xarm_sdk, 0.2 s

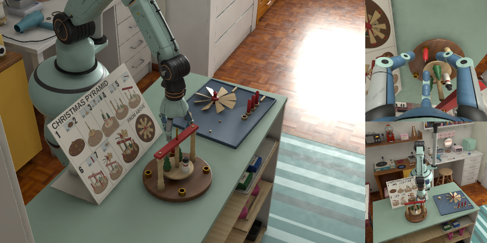R 482 -162 114, -1 -2 -100, 94 -35 0, 50, tips 0 -35 146, 27 16 146, -28 16 146. Base. Camera 1097 -1313 1114, -36 72 -59, 89 45 0
arm.set_servo_cartesian([482.3, -162.3, 113.7, -179.7, 1.1, 69.3])
arm.set_gripper_position(296)
arm.move_thumb(0.0, -34.6, 146.5)
arm.move_index(27.3, 15.5, 146.1)
arm.move_middle(-27.9, 16.4, 146.2)
base.move(0.0, 0.0, 0.0)

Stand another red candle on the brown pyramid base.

arm.set_servo_cartesian([487.9, -138.0, 132.7, -179.4, 0.8, 68.3])
arm.set_gripper_position(373)
arm.move_thumb(0.0, -39.5, 146.1)
arm.move_index(33.6, 19.8, 146.6)
arm.move_middle(-33.9, 19.9, 146.7)
base.move(0.0, -0.2, 0.0)
